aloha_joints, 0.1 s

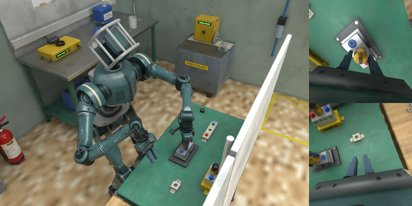R joints 54 45 -41 117 51 -101 -132, 504 -221 996, 50 1 -87, 2 -100 0, 18. L joints 87 6 -88 62 -94 90 -77, 543 4 928, 0 0 -100, -73 68 0, 46. Torso joints 381. Base. Camera 1034 -831 2007, -50 59 -63, 78 63 -3
[1.510, 0.109, -1.535, 1.088, -1.633, 1.567, -1.342, 0.42, 0.944, 0.781, -0.721, 2.049, 0.884, -1.759, -2.301, 0.17, 0.381, 0.000, 0.000, 0.000]

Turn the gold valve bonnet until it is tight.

[1.508, 0.110, -1.528, 1.092, -1.639, 1.570, -0.843, 0.42, 0.943, 0.781, -0.721, 2.049, 0.884, -1.759, -2.301, 0.17, 0.381, 0.000, 0.000, 0.000]
